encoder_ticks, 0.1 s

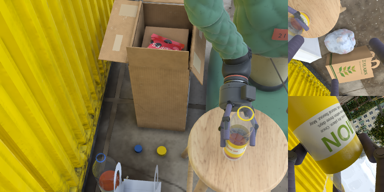R joints 22 42 54 98 -17 -91 -25, 514 -182 587, 98 0 -22, 0 100 0, 77. L joints -25 47 8 83 -23 53 40, 553 -55 730, 0 0 -100, 0 100 0, 102. Torso joints 11. Camera 947 -302 1443, -53 -12 -84, -13 99 -6
2294,2524,2663,3160,1854,1007,1769,77,1766,2587,2139,2987,1786,2652,2508,102,11

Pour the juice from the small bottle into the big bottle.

2282,2494,2663,3185,1864,1008,1773,75,1766,2587,2139,2987,1786,2651,2509,102,11
